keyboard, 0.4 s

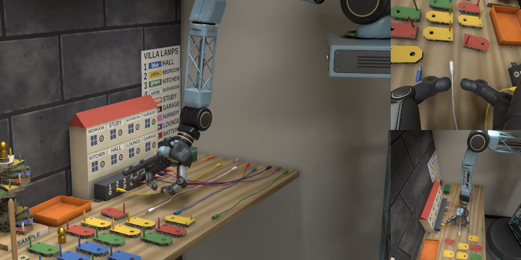R -119 651 1886, -44 76 -48, -82 -11 57, 16, tips 0 -21 158, 30 125 157, 0 18 160, -30 124 158. Base. Camera 709, 0 23 97, 100 0 0

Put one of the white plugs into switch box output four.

> d1 f1 s2 q1
